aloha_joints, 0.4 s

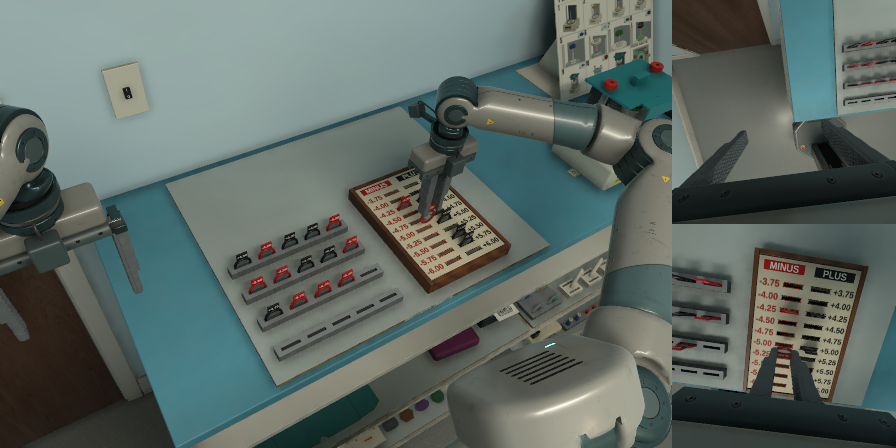R joints 116 55 -105 104 -74 93 -132, 570 -345 110, 0 0 -100, -1 -100 0, 23. L joints 151 45 -122 97 -49 101 -136, 501 318 328, 0 0 -100, 0 -100 0, 128. Torso joints 618. Base. Camera 21 271 917, 55 -38 -74, -52 -85 5
[2.628, 0.791, -2.132, 1.690, -0.864, 1.759, -2.382, 1.00, 2.026, 0.962, -1.831, 1.822, -1.295, 1.620, -2.297, 0.18, 0.618, 0.000, 0.000, 0.000]

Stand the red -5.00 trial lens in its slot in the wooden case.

[2.628, 0.791, -2.132, 1.690, -0.864, 1.759, -2.382, 1.00, 1.968, 0.976, -1.842, 1.852, -1.344, 1.566, -2.286, 0.00, 0.618, 0.000, 0.000, 0.000]
